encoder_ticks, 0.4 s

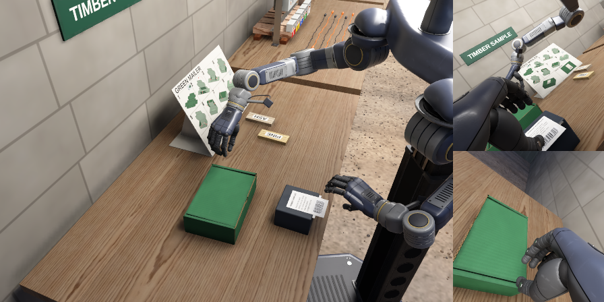R joints 61 61 -88 96 78 -52 -24, 502 -146 1002, 8 11 -99, 60 79 14, 21, tips 15 28 124, 21 64 125, 4 65 125, -13 66 122, -28 69 109. L joints 17 -55 19 127 95 -87 -103, 193 87 1005, 34 -56 -75, -43 62 -66, 51, tips 15 -14 124, 21 -80 125, 4 -81 125, -13 -81 121, -27 -83 109. Torso joints 685. Base. Camera 564 800 1767, -5 -78 -63, -100 7 -1
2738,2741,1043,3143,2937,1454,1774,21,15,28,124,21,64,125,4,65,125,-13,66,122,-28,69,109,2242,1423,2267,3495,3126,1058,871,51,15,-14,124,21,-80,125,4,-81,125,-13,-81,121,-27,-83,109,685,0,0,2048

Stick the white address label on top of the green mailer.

2739,2741,1043,3144,2936,1455,1774,23,15,28,124,21,66,125,4,66,125,-13,66,122,-27,68,109,2230,1378,2270,3488,3157,1072,802,52,15,-14,124,21,-80,125,4,-80,125,-13,-80,121,-27,-83,109,684,0,0,2048
